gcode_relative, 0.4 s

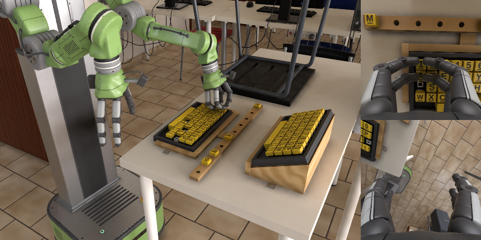R 478 -198 210, 1 2 -100, 57 -82 -1, 126, tips 18 -74 147, 18 74 147, -18 74 147, -18 -74 147. L 457 290 36, 31 5 -95, 15 -99 0, 4, tips 18 10 131, 18 -10 131, -18 -10 129, -18 10 129. Base. Camera 1092 -634 653, -58 63 -51, 75 66 -4

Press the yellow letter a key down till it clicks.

T1 G91 G1 X0.6 Y0.3 Z-0.2
T2 G91 G1 X6.9 Y6.1 Z20.6 A0.4 B-0.7 C0.0 S12.4
T2 M100 (thumb) 0.0 6.0 0.2
T2 M100 (index) 0.0 -5.3 0.4
T2 M100 (middle) 0.0 -7.4 1.2
T2 M100 (ring) 0.0 7.3 1.3
